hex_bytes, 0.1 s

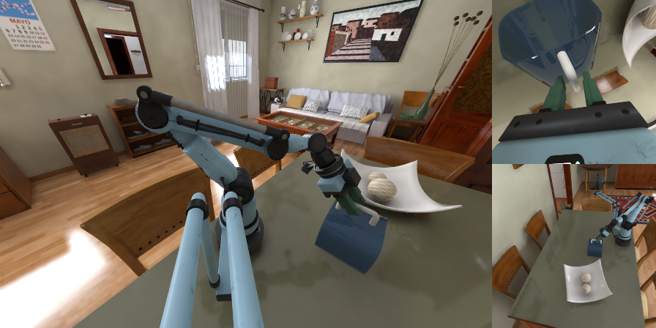R 295 323 323, 62 76 -21, 63 -31 72, 34. Camera 1235, 0 52 86, 100 0 0

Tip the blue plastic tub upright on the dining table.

800800800800800800FFF
